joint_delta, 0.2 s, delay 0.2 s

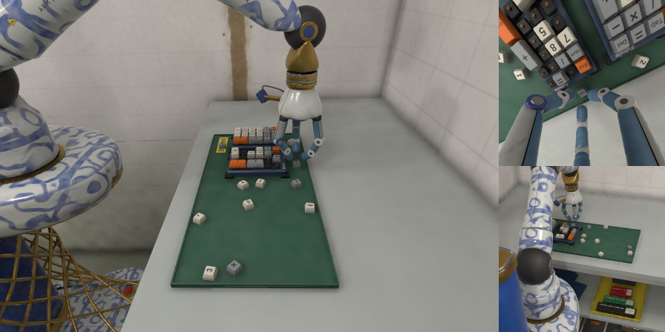R joints -12 50 -8 70 6 60 -25, 635 69 45, 0 -1 -100, 87 48 -1, 23, tips 0 -20 147, 16 10 146, -16 10 146. Torso joints 498. Base. Camera 554 -497 372, -4 84 -54, 100 3 -3

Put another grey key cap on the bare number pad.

R528501549500457496315501t500500500i500500500m499500500
